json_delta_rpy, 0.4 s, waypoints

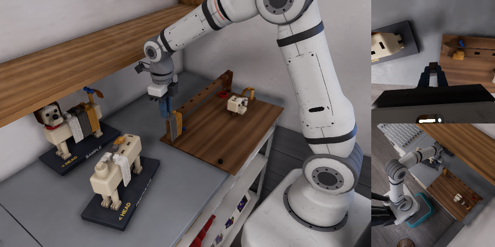R 560 94 196, -1 -2 -100, 32 -95 2, 16. Base. Camera -21 564 699, 58 -56 -60, -71 -71 -2

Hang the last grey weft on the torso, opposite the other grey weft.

{"arm": {"position": {"x": -24.0, "y": 150.2, "z": 7.9}, "rotation": {"roll": 0.1, "pitch": 1.4, "yaw": 7.1}, "grip": 0.07}}
